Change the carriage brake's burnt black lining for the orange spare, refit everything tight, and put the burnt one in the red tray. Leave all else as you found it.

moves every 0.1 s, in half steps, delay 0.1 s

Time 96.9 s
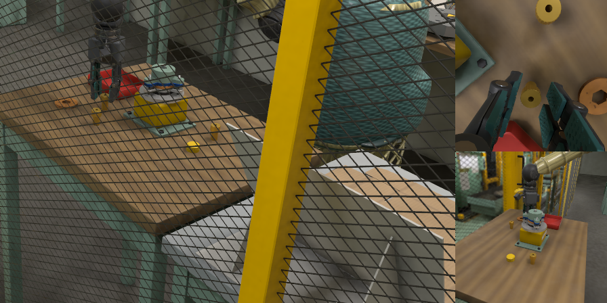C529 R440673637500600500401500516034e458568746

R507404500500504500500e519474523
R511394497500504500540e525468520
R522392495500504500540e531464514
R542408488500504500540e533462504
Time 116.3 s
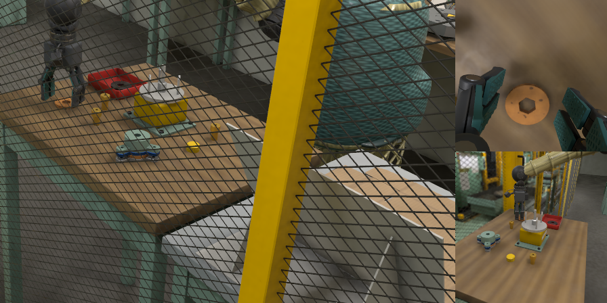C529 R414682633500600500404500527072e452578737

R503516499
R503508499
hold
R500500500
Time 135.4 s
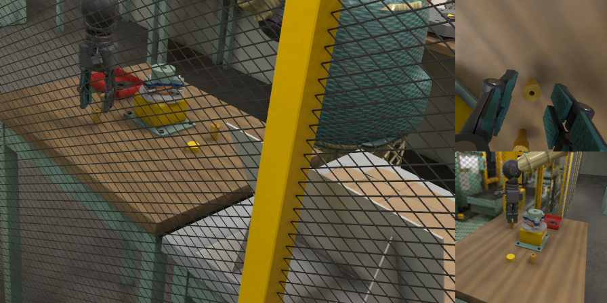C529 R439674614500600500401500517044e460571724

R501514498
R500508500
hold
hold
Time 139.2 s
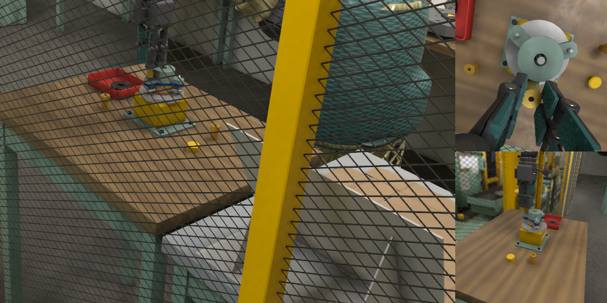C529 R469644620500600500570500429021e450579738

hold
R501502498498504499500
R501502498498514499500
R501502498500550500500e507488500
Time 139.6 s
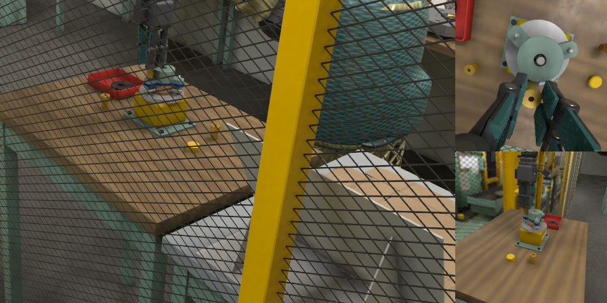C529 R469644620500600500567500426021e451579738

R501502498500588500500
R501502498498606499500
R501502498498610499500e526462499
R501502498500610500500
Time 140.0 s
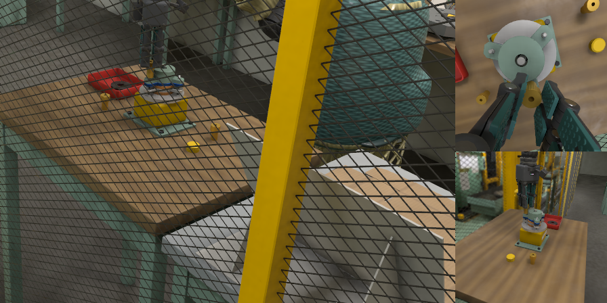C529 R469644620500600500501500400021e455572738

R501500498500608500500e533460496
R502500497500610500500
R502500497500614500500e540454492
R502500497500614500500
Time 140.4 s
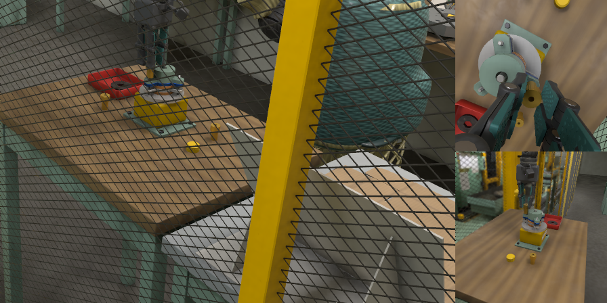C529 R469644620500600500427500432021e463563738

R502500497500614500500e548450490
R502500497500616500500
R502500497500618500500e560448482
R502500497500620500500
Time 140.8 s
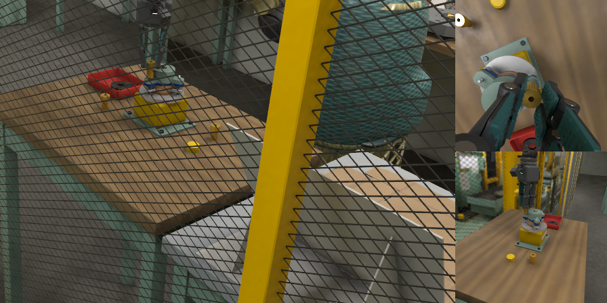C529 R469644620500600500401500511021e474552735

R502500497500620500500e571448475
R502500497500620500500
R502500497500620500500e581450467
R502498497500620500500
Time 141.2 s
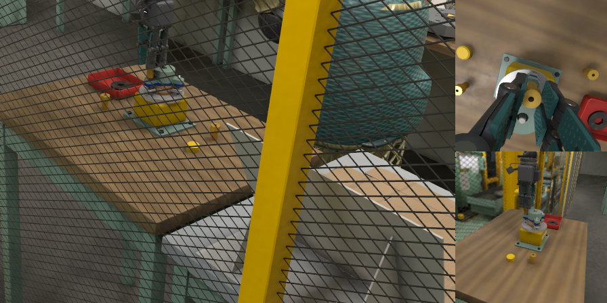C529 R469644620501600500446501584021e490541730

R502498497500620500500e589458458
R502498497502620501500
R502498497502618501500e595470448
R502498497502620501500
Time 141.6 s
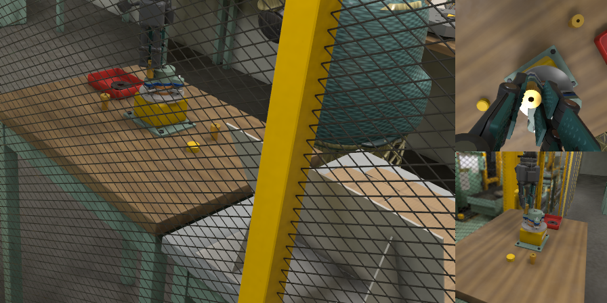C529 R469644620501600500532500595021e509533721

R502498497500620500500e601480442
R502498497500620500500e600488439
R502498497502620501500e599494436
R502498497502606501500
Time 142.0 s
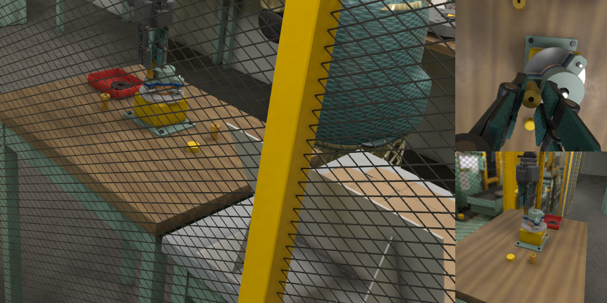C529 R469644620501600499594499534021e529530709

R502498497502560501500
R501498498501520503500
hold
hold
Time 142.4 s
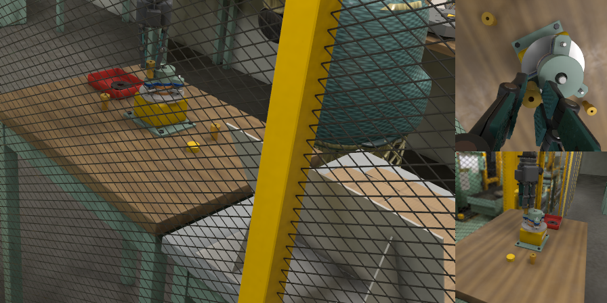C529 R469644620500600500600500507021e536531703

R501498498500448500514
R501498498500398500510e419498556
R501498498500380500500
R502500501500378500500e401510564
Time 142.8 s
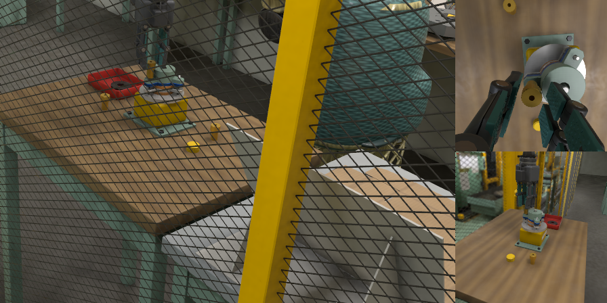C529 R469644620500600500579500561031e523531712

R503500499500378500500
R500500500500382500500e401522555
R500500500500382500500
R500500500500380500500e405536548
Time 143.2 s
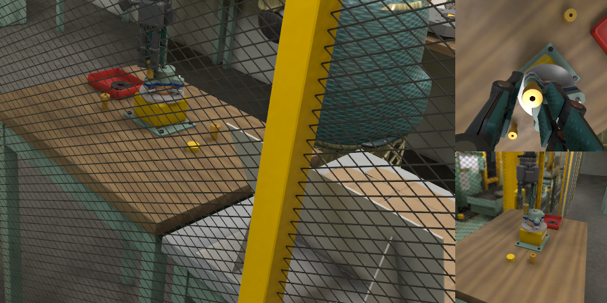C529 R469644620500600500501500600031e502535724

R500500500500382500500
R500500500500382500500e413546536
R501500498500380500500
R500500500500382500500e422552528
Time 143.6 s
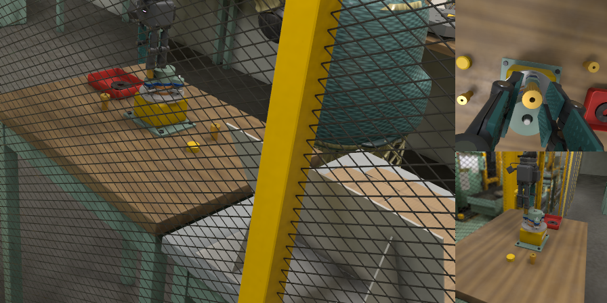C529 R469644620500600500422500563031e484545732

R500500500502382501500
R500500500502380501500e433556518
R501500498500382500500
R500502500500384500500
